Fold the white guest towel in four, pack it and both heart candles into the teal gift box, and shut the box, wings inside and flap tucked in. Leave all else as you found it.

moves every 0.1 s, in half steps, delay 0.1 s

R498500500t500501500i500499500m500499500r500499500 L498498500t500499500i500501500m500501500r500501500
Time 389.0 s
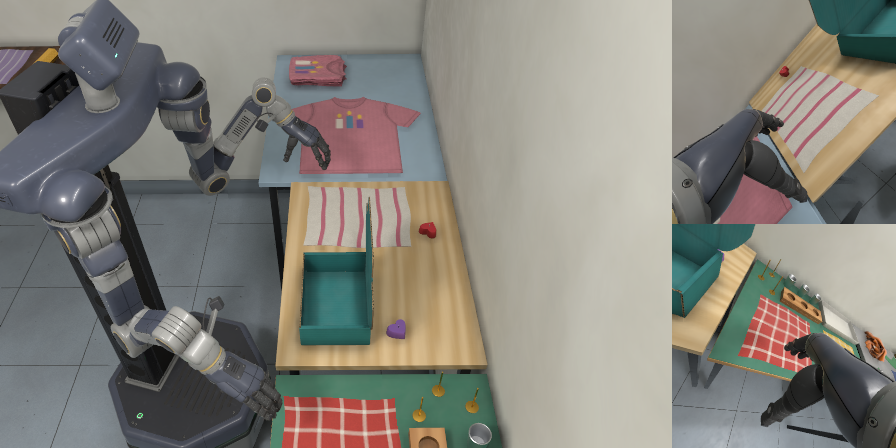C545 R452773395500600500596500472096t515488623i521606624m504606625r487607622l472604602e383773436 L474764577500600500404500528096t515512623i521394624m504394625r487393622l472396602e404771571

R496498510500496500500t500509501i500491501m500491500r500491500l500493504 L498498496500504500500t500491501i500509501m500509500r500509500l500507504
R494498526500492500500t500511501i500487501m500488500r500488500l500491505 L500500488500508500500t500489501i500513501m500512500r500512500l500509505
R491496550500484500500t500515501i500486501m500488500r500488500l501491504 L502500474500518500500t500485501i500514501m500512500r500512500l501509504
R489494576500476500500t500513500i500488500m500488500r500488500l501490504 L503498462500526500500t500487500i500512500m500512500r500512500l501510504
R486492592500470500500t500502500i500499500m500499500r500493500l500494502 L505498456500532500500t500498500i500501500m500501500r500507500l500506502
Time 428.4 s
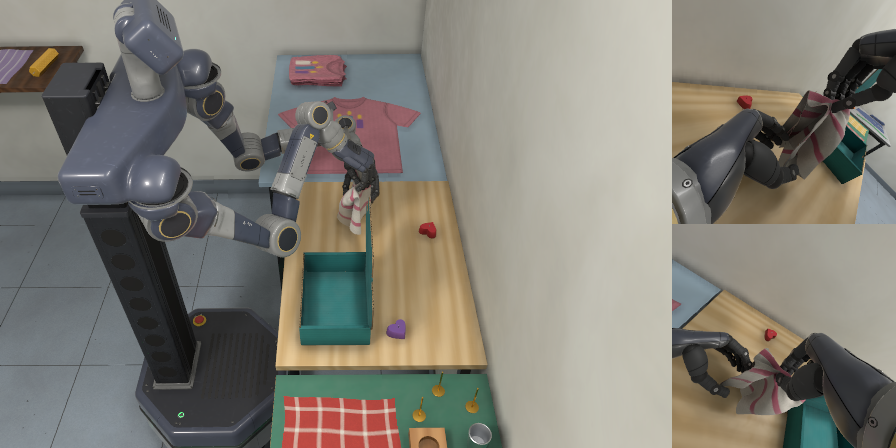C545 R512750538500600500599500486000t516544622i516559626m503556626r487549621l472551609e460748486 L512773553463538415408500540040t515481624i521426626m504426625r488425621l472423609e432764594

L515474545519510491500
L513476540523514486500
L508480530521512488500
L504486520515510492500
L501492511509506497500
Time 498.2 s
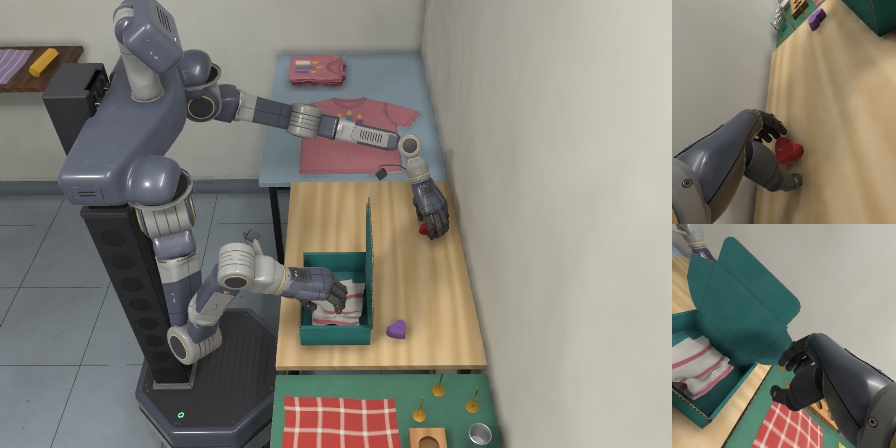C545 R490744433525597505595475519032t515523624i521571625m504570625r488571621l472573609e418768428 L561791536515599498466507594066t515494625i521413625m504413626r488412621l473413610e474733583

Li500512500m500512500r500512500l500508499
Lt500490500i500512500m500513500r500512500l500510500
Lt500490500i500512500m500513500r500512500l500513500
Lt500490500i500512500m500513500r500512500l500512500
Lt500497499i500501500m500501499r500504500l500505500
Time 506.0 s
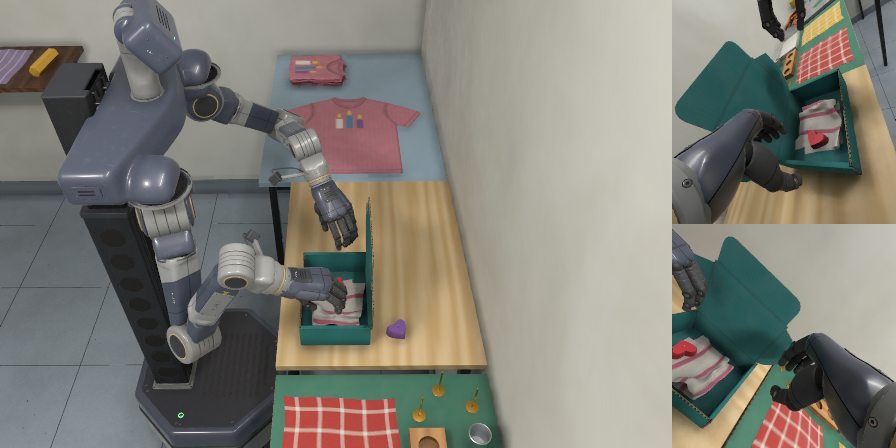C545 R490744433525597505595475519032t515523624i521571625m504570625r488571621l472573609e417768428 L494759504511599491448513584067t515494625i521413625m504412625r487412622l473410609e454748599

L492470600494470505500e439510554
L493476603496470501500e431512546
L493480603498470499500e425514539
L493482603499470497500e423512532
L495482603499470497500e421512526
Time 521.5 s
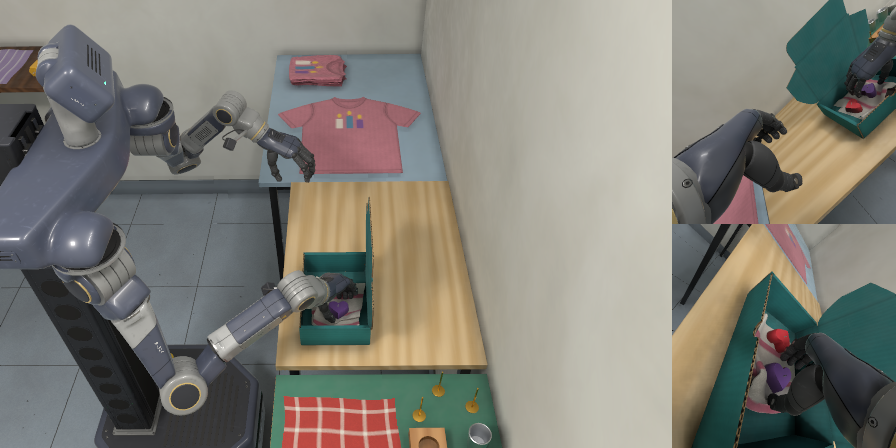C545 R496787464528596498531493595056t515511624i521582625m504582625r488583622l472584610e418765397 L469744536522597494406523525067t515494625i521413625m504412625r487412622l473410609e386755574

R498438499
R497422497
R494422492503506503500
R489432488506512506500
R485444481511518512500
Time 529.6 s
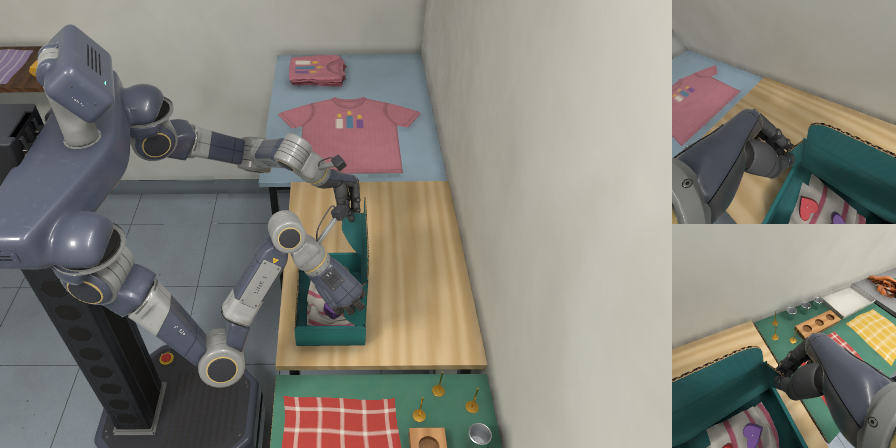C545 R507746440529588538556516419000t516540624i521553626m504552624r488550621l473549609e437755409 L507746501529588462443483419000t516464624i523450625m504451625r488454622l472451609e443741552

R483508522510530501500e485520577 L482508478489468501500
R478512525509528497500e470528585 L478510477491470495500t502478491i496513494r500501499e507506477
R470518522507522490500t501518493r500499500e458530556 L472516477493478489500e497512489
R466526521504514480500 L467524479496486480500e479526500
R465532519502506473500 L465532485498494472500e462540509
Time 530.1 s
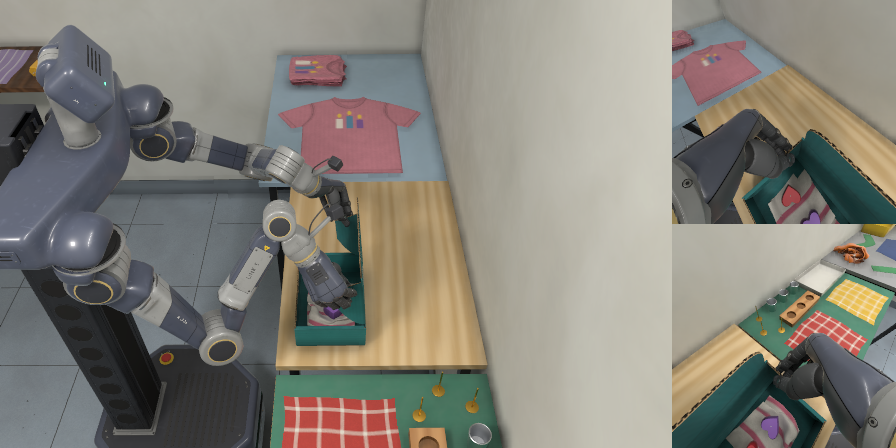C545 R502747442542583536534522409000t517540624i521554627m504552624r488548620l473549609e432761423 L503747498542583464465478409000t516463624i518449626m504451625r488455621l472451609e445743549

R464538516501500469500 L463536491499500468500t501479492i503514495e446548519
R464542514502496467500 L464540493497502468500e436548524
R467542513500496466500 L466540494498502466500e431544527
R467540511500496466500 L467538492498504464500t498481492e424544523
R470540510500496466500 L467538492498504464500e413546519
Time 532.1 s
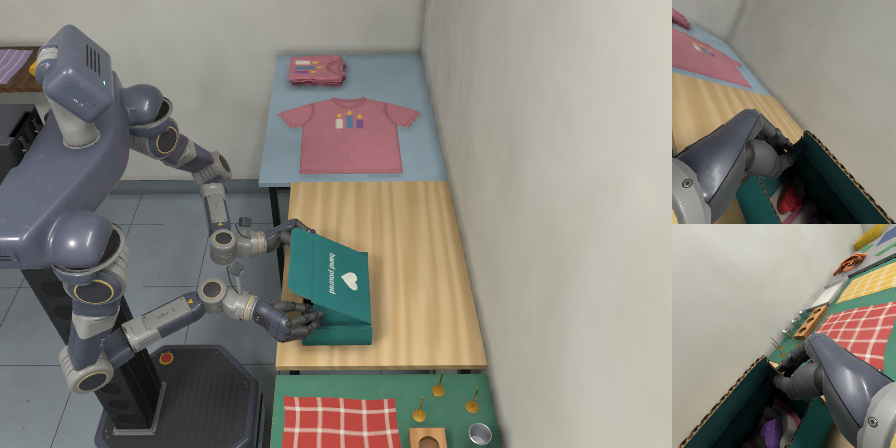C545 R484768443591524534537492407001t517539625i521556627m504553625r487548621l473549609e362770412 L485768498591524466463508407000t518464625i522447626m504450625r488455621l474451609e408760562

Rt500496500i500503500m500504500r500504500 L498500493500504500500t500503499i500493501m500496499r501495500l500497500
Rt500493500i500509499m500508500r500510500l499509500 Lt499507500i500491499m500490500r501493500l500491500
Rt499486500i500516498m500512500r500520501l499522501 Lt498515500i500487497m500487500r500479501l499481500
Rt499483500i500520495m500517501r500522501l500527500 Lt498517500i500478495m500483500r499475501l498479500
R498500499t499487500i499517496l500518500 Lt498511500i499480496m500487500r499478500l498482500
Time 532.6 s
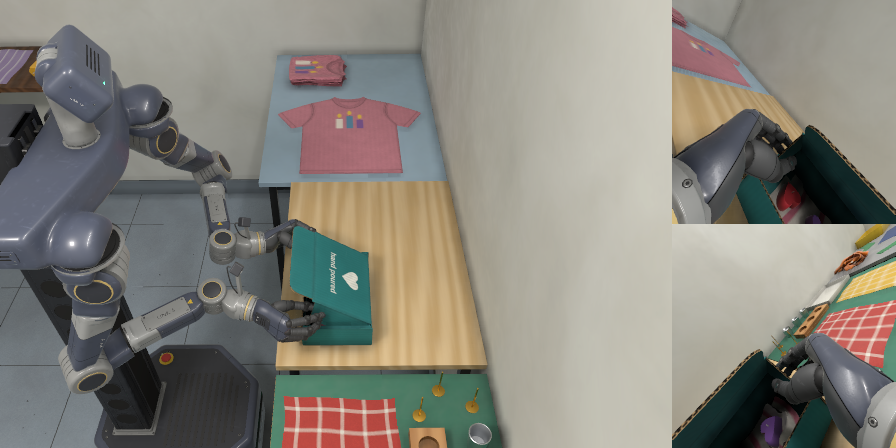C545 R484768444590524535538492408017t517531625i521564627m504561625r487559621l472559609e362770412 L485768497590524464462508408017t517471624i522438627m504440625r489445621l474441610e409760563

Ri500506499m500509500r500508500l500508499 L498500499i499491500m500489500r499490500l499490500
Ri500498502 Li499501501r500497500l500495500
Ri500496502l500501500 Li500505502
Ri500497501
L499500502
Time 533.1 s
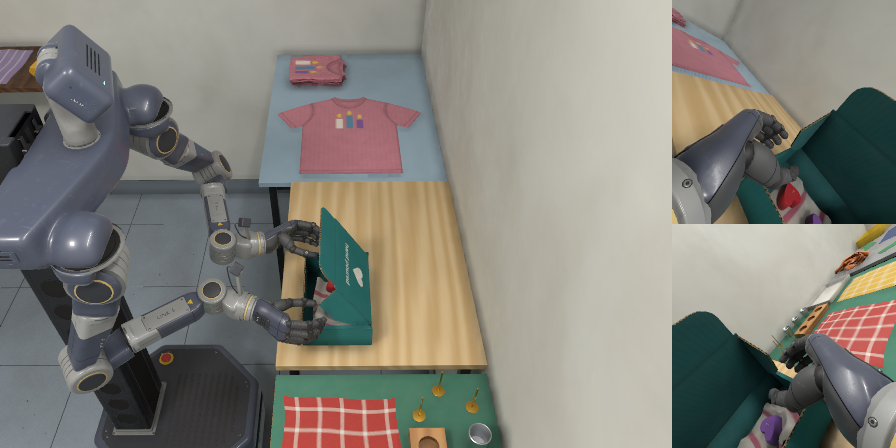C545 R484768444590525536538492408043t515518625i521576626m504576625r487576622l472578609e362770412 L485769497590524464461508408043t515482624i521424625m504424625r488424622l473423610e409760563

R499498498
R499498496 L497498503
R497500495 L497498503
R497500497
R499498498 L499500502
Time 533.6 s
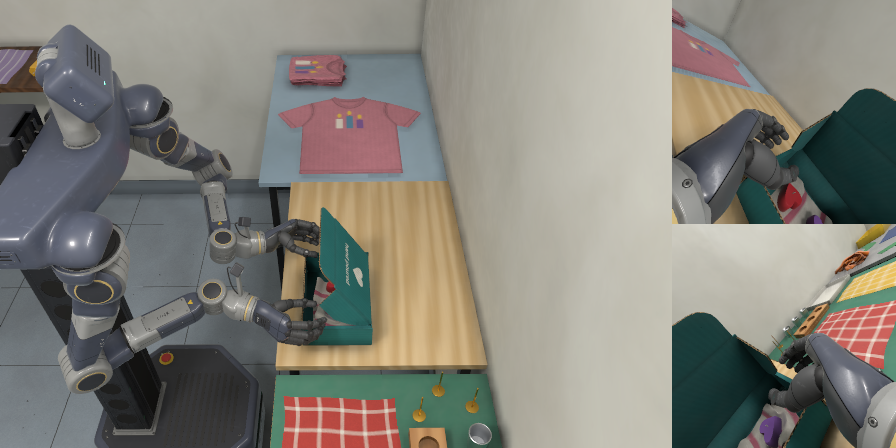C545 R484769443590525536538492408043t515518625i521575626m504576625r487576622l473578609e362770412 L485769497590525464461508408043t515482624i521425625m504424625r488424622l473422610e409760563

R499498496 L499500504e493502502
Le491502501
R497500497 L498498501
L498498501
hold
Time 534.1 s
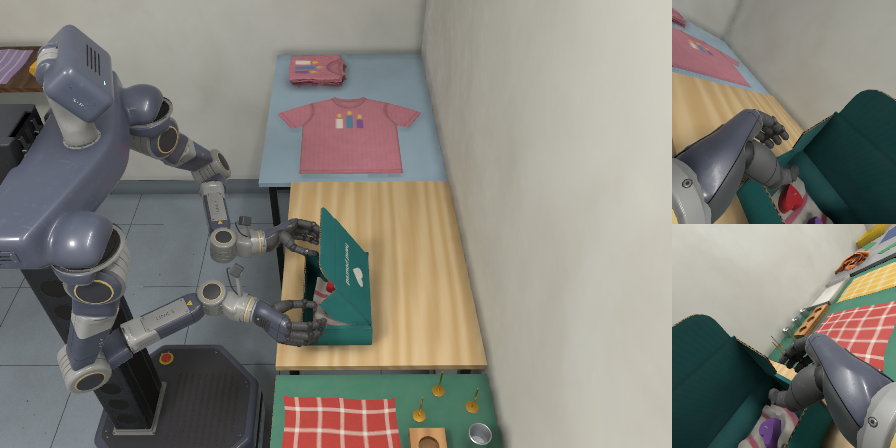C545 R484768443590525536538492408043t515518625i521575626m504576625r487576622l473578609e361769412 L485769498590525464461508408043t515482624i521425625m504424625r488424622l473422610e408760564

R499500498
hold
hold
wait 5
R490496497 L489496503e493500504
R481494494 L477492508e486498510
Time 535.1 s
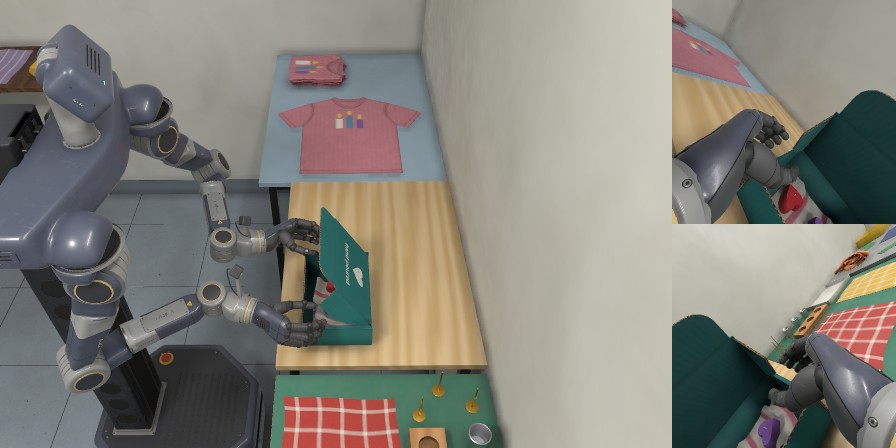C545 R484768442590525535538492408043t515518625i521575626m504576625r487576622l473578609e360769412 L484769498590525464461508408043t515482624i521425625m504424625r488424622l473422610e407759564

R466490488 L460488515e483492520
R457486483 L452482521501500502500e481486528
R458482481498500501500 L465472527501500511500e483482528
R463476483494498500500 L483464528499500516500
R478468483487496500500 L508458528501498525500
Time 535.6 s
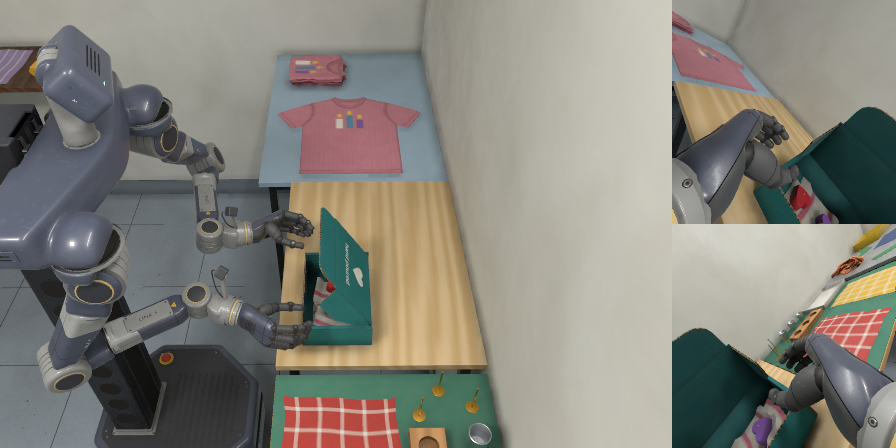C545 R475765438590526535539491408042t515518625i521575626m504576625r487576622l473578609e350764409 L475764504589530464461506408043t515482624i521425625m504424625r488424622l473422610e402756571

R494460486480494502500 L525452527501498532500
R503458489480492504500 L530450524501500532500
R506458487480492504500 L528452523499502529500e493534456
R508454488478492504500 L529460521502504528500
R510450488476492503500 L531466522506506527500
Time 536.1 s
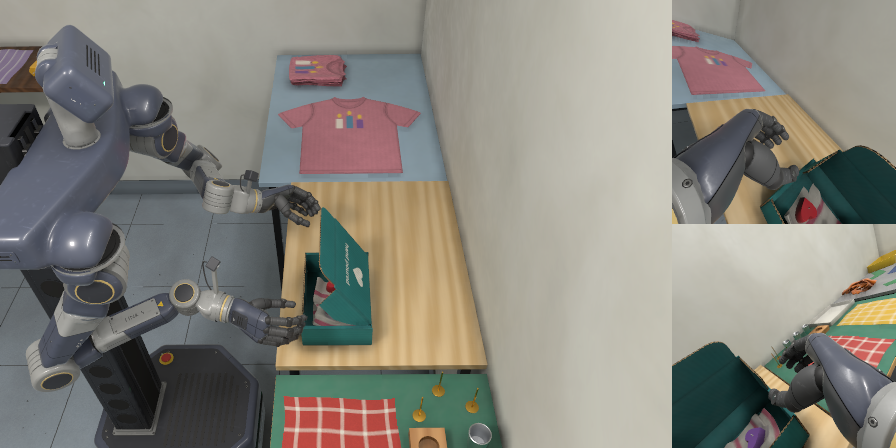C545 R474756435587534536544478413042t515518625i521575626m504576625r487576622l473578609e348763409 L481753510578551464461495408043t515482624i521425625m504424625r488424622l473422610e400760566

R510450488474492503500 L532472518511512524500e551500478
R510450488474492504500 L533480514515520519500e546484501
R510448488474490504500 L532486512518524516500
R507450492474490504500 L530488511518526516500
R502458501474492504500 L528490511518526516500
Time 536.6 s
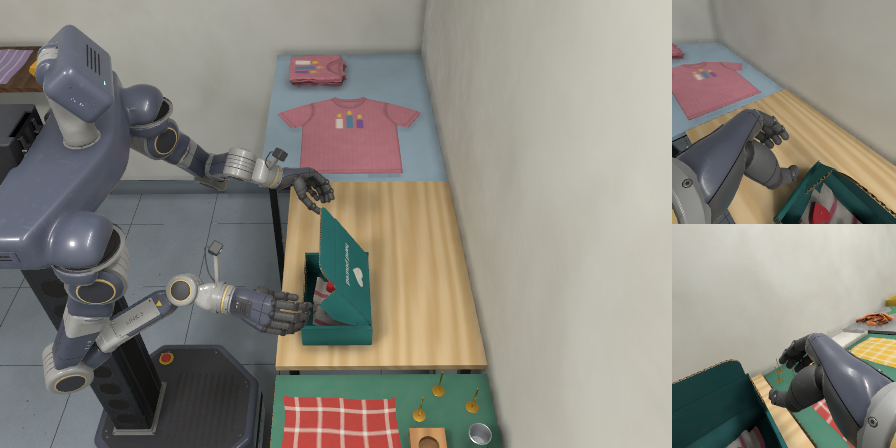C545 R477741432582547533553459426042t515518625i521575626m504576625r487576622l473578609e358768410 L490747515557572461447497415043t515482624i521425625m504424625r488424622l473422610e414757564

R500468515474492504500 L529490509516526515500
R496476528474490503500 L531490507517526513500
R492482539474490503500 L531492507517526513500
R491486543474492504500 L527494506515528511500
R490488545474492504500 L525494506515530507500e511470524
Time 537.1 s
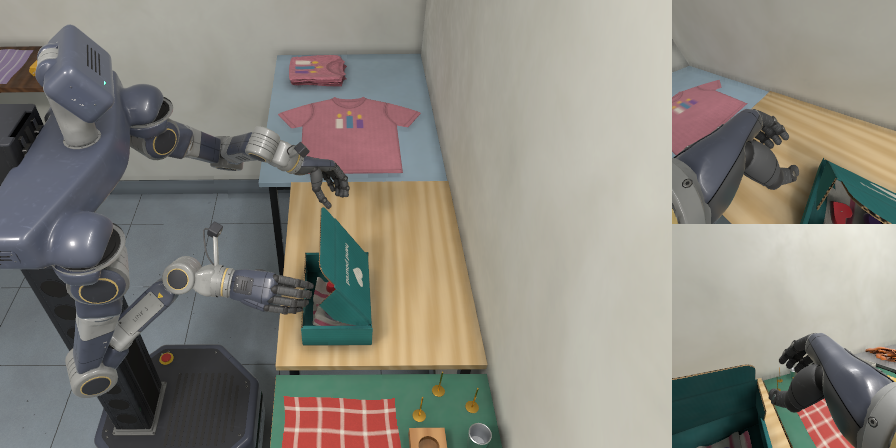C545 R477734438577557527561444443042t515518625i521575626m504576625r487576622l473578609e369772410 L498746517535585462427500432043t515482624i521425625m504424625r488424622l473422610e422747570

R490488547474490504500 L524498503513530500500e499478523
R490488547474490504500 L520500502507532496500e486490519
R490488547474490504500 L519502500506534494500e481496515
R490488545475490505500 L519502500507534492500
R490490545475490505500 L519502500508534494500
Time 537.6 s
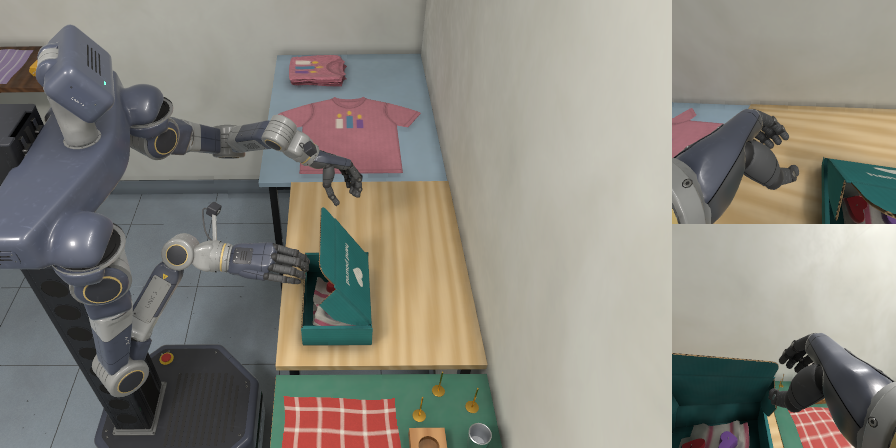C545 R474731451573566518567435464042t515518625i521575626m504576625r487576622l473578609e384774414 L504746518524589461410506458043t515482624i521425625m504424625r488424622l473422610e420744575

R490490545474492503500 L521502500508534494500
R489488545474492504500 L521502500506534494500
R488488546475490505500 L520502498506534494500
R490490545475490505500 L520502498507534492500e501484511
R491490543476492503500 L517502499507532492500
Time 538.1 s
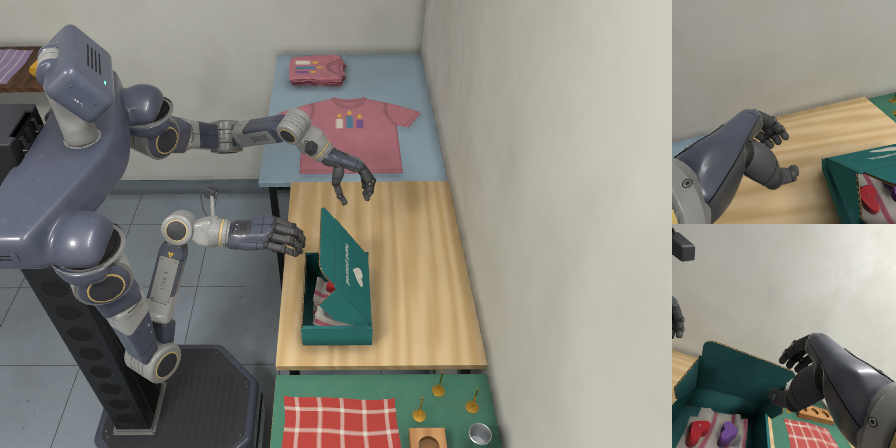C545 R472729464569572507572432487042t515518625i521575626m504576625r487576622l473578609e399773423 L510747518516591461401513490043t515482624i521425625m504424625r488424622l473422610e419740578

R491490535480492502500 L515500500506526495500
R492494525487494502500 L511498499503518497500
R495496511493496502500 L505498497501510496500
R497498503 L499500498501504498500
R498498499500500500500 L497498497
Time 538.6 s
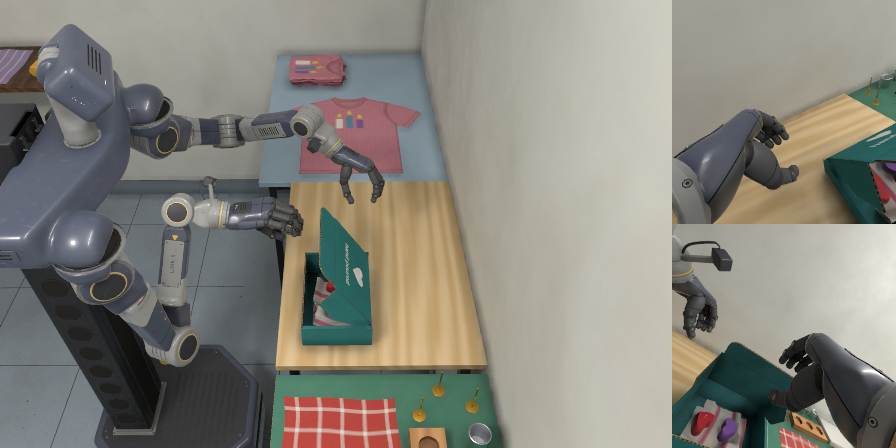C545 R470727471567574500574433500042t515518625i521575626m504576625r487576622l473578609e405772428 L514748518513591461402518509043t515482624i521425625m504424625r488424622l473422610e420738579

hold
hold
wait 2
R497500495 L497500497
hold
R499500496
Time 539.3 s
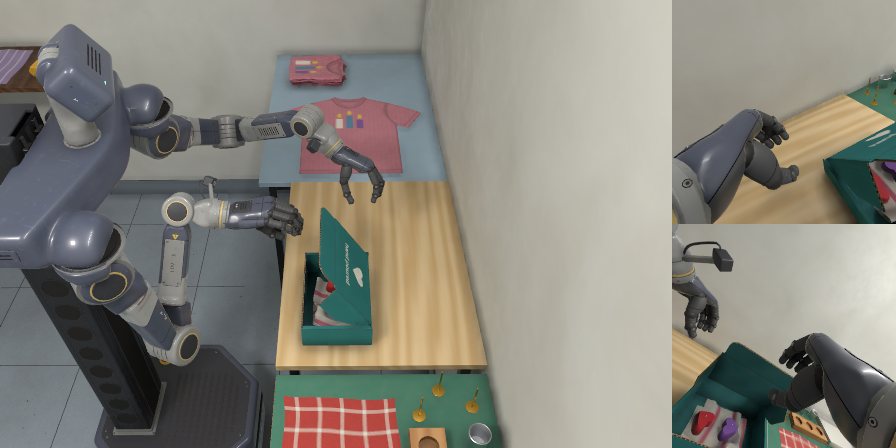C545 R470728471567574500574433500042t515518625i521575626m504576625r487576622l473578609e405772428 L513748518513591461402517509043t515482624i521425625m504424625r488424622l473422610e420739579

L499498498
hold
Rt500505500i500495500m500496500r500495500l500495500 Lt500496500i500503500m500503500r500503500l499502500
R500498500t500506500l500494500 L500502494502504499500t500495500i500502500m500501500l499503500
R505498504i500495500m500496500r500495500 L503506490504510495500t500497500i500502500m500503500l500501500
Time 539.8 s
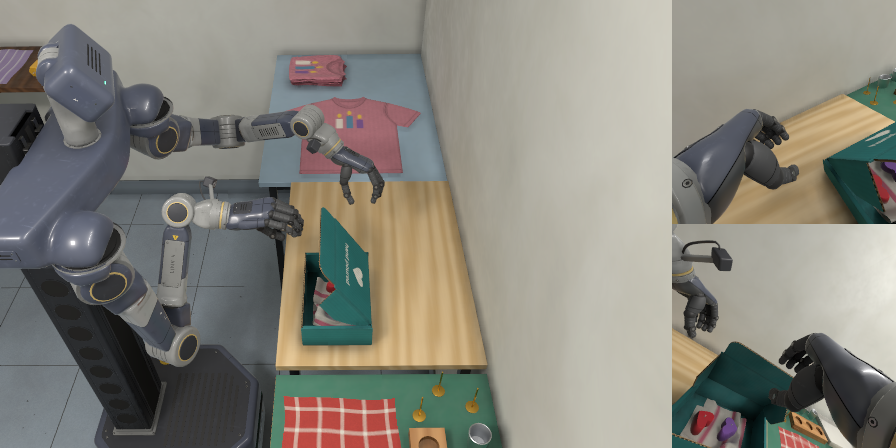C545 R471728471567574500574433500036t516521625i521572626m504573625r487572622l473574609e405772428 L514748518513591462402518510038t515480624i521427625m504426625r488427622l472424610e421739579

R511500505501500498500t500502499m499500500 L508510486507518492500t500495500i500502500l500501500
R516498509499500496500t500507498i500495499m500498500 L512514483509526490500t501489498i500506499m500503499
R518498510499500496500t499501499i500498499m500500501 L513518479510530488500t500498500i500501500m500501500
R520498510501500496500t500505499i500497499m500499500 L513520479510530486500t500504500i500499500
R520500510501500496500t500508499i500496499m500498499 L511518478510530486500m500499501e515498492
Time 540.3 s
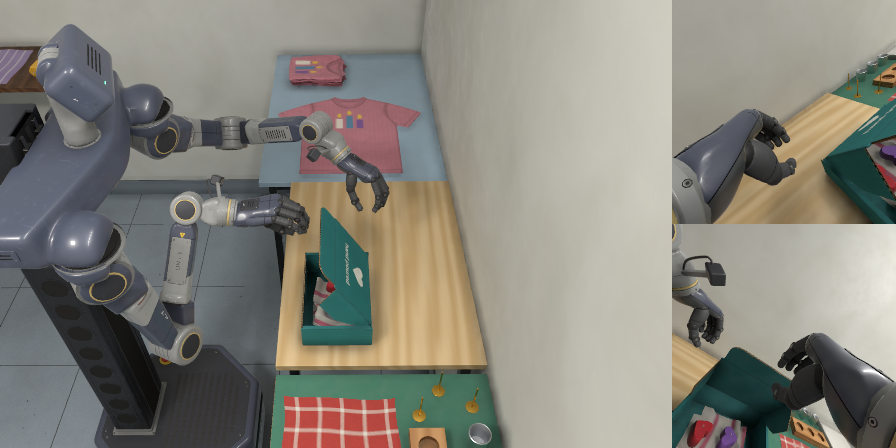C545 R476727473569572500572431500028t515527623i521567625m504571626r487570622l473572609e407771429 L517753513513593466410525534031t515474624i521429625m504428625r488427622l472425610e424739577

R517498512499500496500t500499501i500501501m500499500 L511518476510532486500e517496493
R518498510501500496500t500495501i500503501m500499500 L513518477510532486500e521498487
R517500507501500496500 L515520477510530486500e524498484
R513504504 L513518479510530486500
R508504502 L511518478510532486500
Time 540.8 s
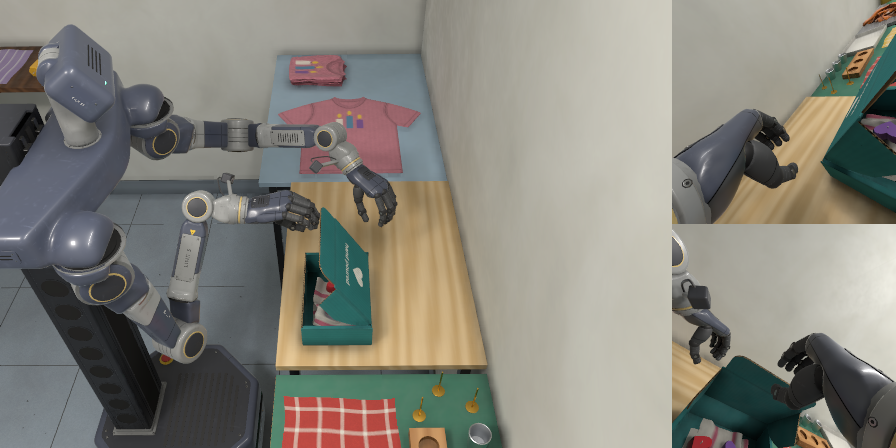C545 R481728476571570499570429500030t515525624i521569625m504570625r487570622l473572609e409771429 L521759508515595471428530562036t515479624i521428625m504427625r488427622l472425610e429738573

R506504500 L511518476510532488500
R507506498 L510520474510532488500
R505506497 L507524469509532492500
R505506497 L505526464506532495500
R505506497 L500526460505534497500
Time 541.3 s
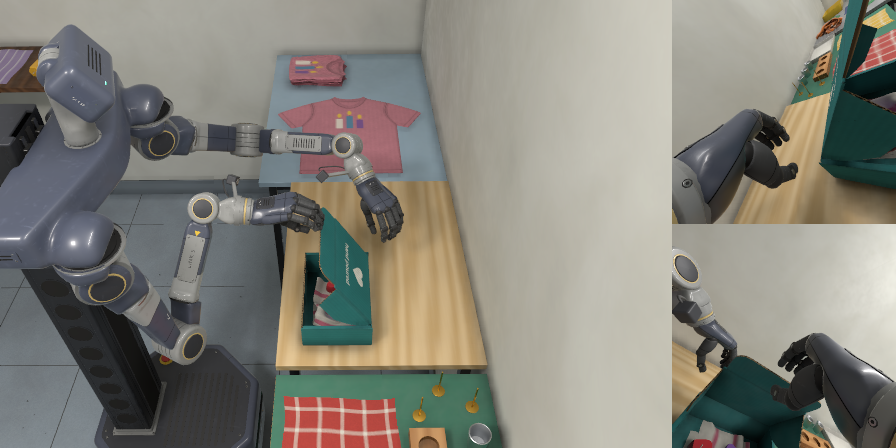C545 R483729477571570500570429500030t515524624i521569625m504570625r487570622l473572609e408771428 L524765500515595474453530583036t515479624i521428625m504427625r488427622l472425610e437738566

R505508497 L496528457504536499500
R505506497 L497528455506536502500
R507506498 L498528453506534502500
R506506500 L497526455504532501500e543476448
R504506499 L496528459504530501500
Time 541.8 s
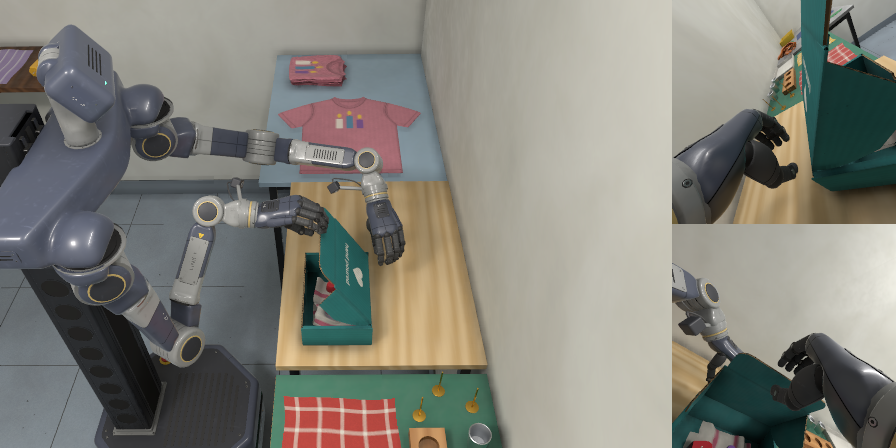C545 R486732477571570499570429500030t515524624i521569625m504570625r487570622l473572609e407771427 L524774488505597475483526595036t515479624i521428625m504427625r488427622l472425610e448734553

R504506499 L494526465502524501500
R505508497 L490524470502516501500
R505508497 L490522478502508499500
R504506499 L488522484
R504506501 L486522485500500500500
